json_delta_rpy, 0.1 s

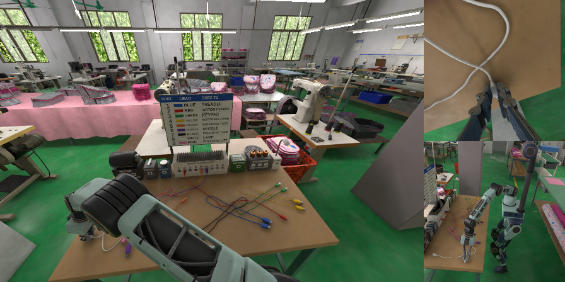R 374 646 24, 4 34 -94, -99 12 0, 13. Base. Head -6 32. Camera 9 126 723, 84 -9 -53, -10 -99 0

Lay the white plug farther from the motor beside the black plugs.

{"arm": {"position": {"x": 0.5, "y": -5.1, "z": 14.0}, "rotation": {"roll": 0.0, "pitch": 0.0, "yaw": -2.0}, "grip": 0.00}}
